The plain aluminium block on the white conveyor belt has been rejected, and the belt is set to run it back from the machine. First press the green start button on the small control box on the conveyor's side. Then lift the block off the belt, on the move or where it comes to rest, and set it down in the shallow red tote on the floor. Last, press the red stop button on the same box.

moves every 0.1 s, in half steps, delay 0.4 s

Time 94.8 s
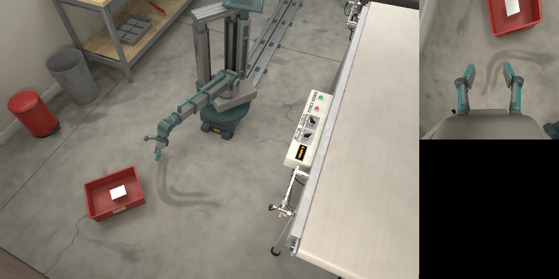C555 R399876484464587465478528593051e433833524

R653398510494498487500
R652398508494498487500
R652398506496496487500
R653398504496494487500
R653396504496494487500
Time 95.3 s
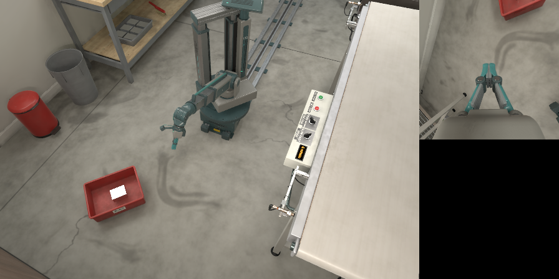C555 R426858486470587461480534592000e456816529

R654396501496492487500
R654396499496492487500
R653396497498490488500
R655398497498490488500
R655398497498488488500
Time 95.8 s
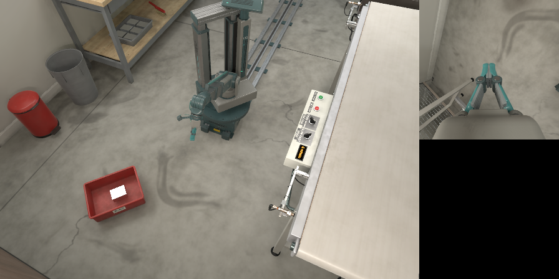C555 R459835487479587456481540590000e478799533

R655398497498488488500
R655396497500488487500
R656398492500488487500
R656398488500486487500
R655402478501486489500
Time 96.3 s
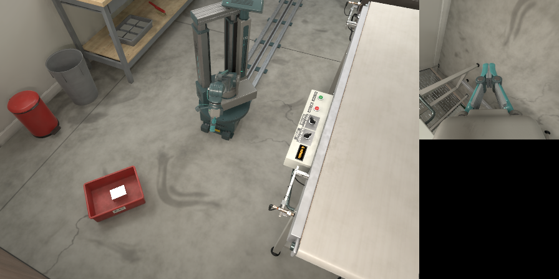C555 R486817488487588454479543588000e499781533

R656402467501486489500
R655406459501486489500
R657408454501486489500
R658414456503486491500
R661418459503486491500
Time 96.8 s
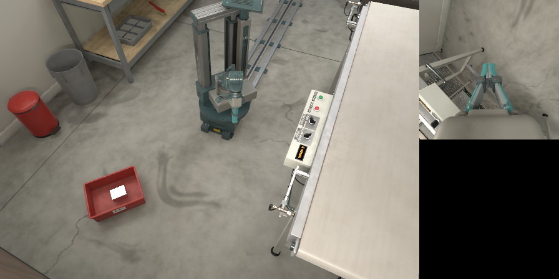C555 R520795486499588453475546585000e520762531

R664422467503486491500
R667426476501486491500
R671430487502484493500
R673436499502484493500
R675444513503482495500
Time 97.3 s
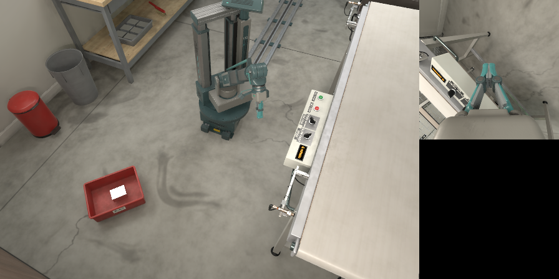C555 R551777477508589454470546584000e542744521

R675454530503480495500
R673472550501476496500
R665492565501474497500
R650522570499476498500
R629546565499478498500
